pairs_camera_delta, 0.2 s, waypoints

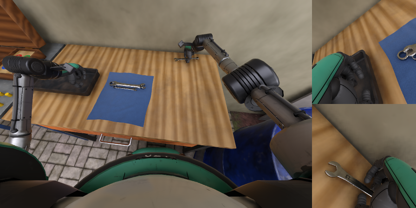R 208 -309 726, 1 47 88, -8 -88 47, 11, tips 17 28 107, 18 65 108, 6 43 74, -10 40 66, -22 39 60. L -360 -108 521, 0 48 88, 0 88 -48, 11, tips 17 -28 107, 18 -66 108, 7 -43 74, -10 -41 66, -22 -39 59. Base. Head 0 54. Camera 1284, 0 -48 -88

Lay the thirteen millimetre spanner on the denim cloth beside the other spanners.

R: position x=+0 y=+1 z=+1 rotation rx=-0.1 ry=+0.0 rz=+0.0 grip=+1 thumb thumb_x=+0 thumb_y=+0 thumb_z=+0 index index_x=+0 index_y=+0 index_z=+0 middle middle_x=+0 middle_y=+0 middle_z=+0 ring ring_x=+0 ring_y=+0 ring_z=+0 little little_x=+1 little_y=+0 little_z=-1 | L: position x=+0 y=+0 z=+0 grip=-1 thumb thumb_x=+0 thumb_y=+1 thumb_z=+0 index index_x=+0 index_y=+1 index_z=+0 middle middle_x=+0 middle_y=+0 middle_z=+0 ring ring_x=+0 ring_y=+0 ring_z=+0 little little_x=+0 little_y=+0 little_z=+0 | base forward=+0 left=+0 turn_left=+0.0
